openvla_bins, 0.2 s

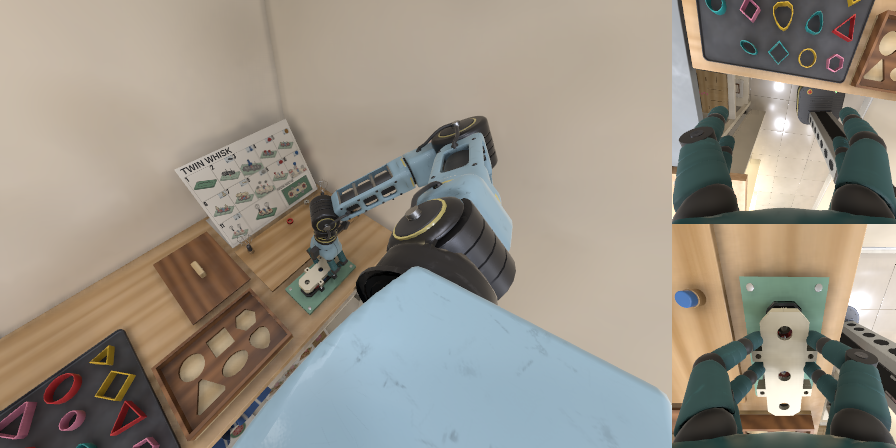R -27 118 706, 0 64 77, 75 51 -42, 40, tips 18 -27 130, 19 29 131, -19 28 131, -19 -28 131. L -431 428 166, 0 64 77, 56 -64 53, 112, tips 19 66 131, 19 -66 131, -19 -66 131, -19 66 131. Base. Head -56 51. Camera 689, 0 -64 -77

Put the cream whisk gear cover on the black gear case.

128 132 134 128 128 128 58 128 128 128 128 128 128 128 128 128 128 128 128 128 128 128 128 128 128 255 128 128 128 128 128 128 128 128 128 128 128 128 128 128 128 128 128
